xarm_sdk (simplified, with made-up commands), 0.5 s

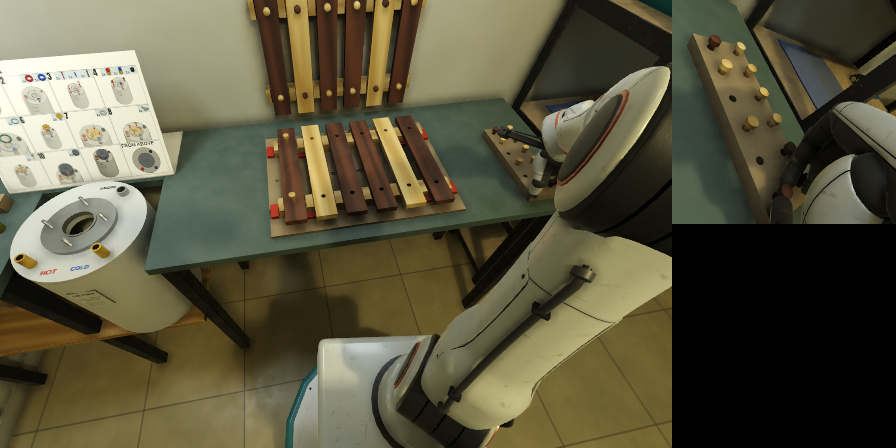R 519 -384 28, -5 -13 -99, 69 -72 6, 2, tips 25 49 154, 26 83 156, 9 62 103, -14 57 92, -30 56 83. Camera 14 153 604, 58 -2 -81, -3 -100 0
arm.set_servo_cartesian([519.5, -384.1, 27.6, 176.6, 7.3, 43.5])
arm.set_gripper_position(10)
arm.move_thumb(24.6, 49.2, 154.0)
arm.move_index(25.9, 82.5, 156.2)
arm.move_middle(8.8, 61.8, 103.2)
arm.move_ring(-13.9, 57.3, 91.6)
arm.move_little(-30.2, 55.7, 82.8)

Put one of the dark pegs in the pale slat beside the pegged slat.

arm.set_servo_cartesian([518.5, -375.4, 81.8, 176.6, 7.3, 43.5])
arm.set_gripper_position(3)
arm.move_thumb(25.1, 57.7, 150.7)
arm.move_index(26.8, 75.1, 152.8)
arm.move_middle(9.0, 61.9, 94.6)
arm.move_ring(-13.7, 58.1, 84.0)
arm.move_little(-29.3, 57.7, 76.2)
